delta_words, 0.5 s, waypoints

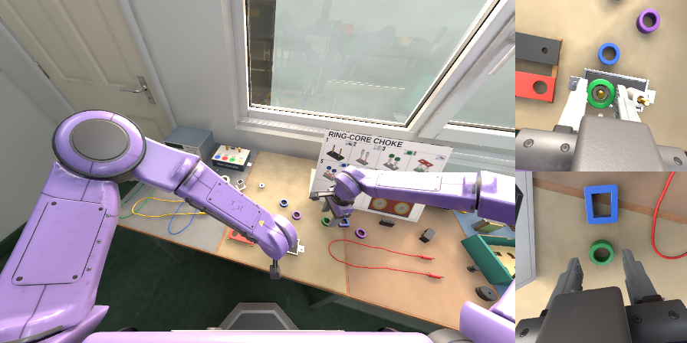R 272 594 319, 0 100 0, 14 0 -99, 52. L 63 563 239, 11 91 41, 96 0 -26, 35. Base. Head 0 47. Camera 1392, 0 73 68, 100 0 0

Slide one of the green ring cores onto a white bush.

R right 0 L left 1 down 15 tipaway 0 close 10 E501500
